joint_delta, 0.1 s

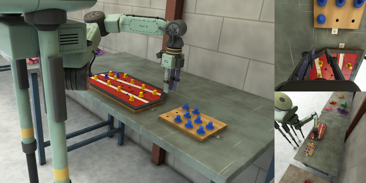R joints -50 109 79 117 -111 -91 20, 632 -83 80, 0 1 -100, -100 -3 0, 32. Torso joints 618. Base. Camera -132 -711 446, 63 68 -37, 75 -66 6

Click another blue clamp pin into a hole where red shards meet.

R577509515477499509461500 B500500500
